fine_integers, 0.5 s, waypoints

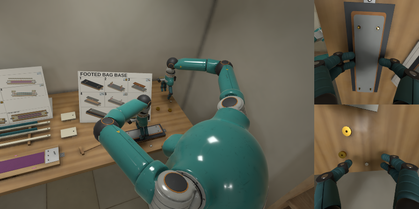R 482 -453 888, 0 -1 -100, 85 -52 1, 68, tips 0 -43 146, 12 42 146, -12 41 147. L 409 -106 834, -2 1 -100, 86 -51 -2, 50, tips 0 35 131, 12 -33 132, -12 -33 132. Base. Camera -6 478 1700, 38 -65 -66, -79 -60 14
48165,-45349,88801,27337,15287,-37,6793,0,-4346,14583,1151,4171,14646,-1152,4143,14658,40881,-10572,83434,-27102,-15536,149,5035,0,3482,13082,1151,-3266,13209,-1152,-3261,13194,0,0,0

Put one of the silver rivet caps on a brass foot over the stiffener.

48165,-45351,88822,27335,15286,-33,6868,0,-4393,14582,1152,4206,14648,-1152,4177,14660,39362,-10564,87551,-28688,-12399,104,2589,0,2156,13005,1152,-2069,13109,-1151,-2064,13094,14,-4,2
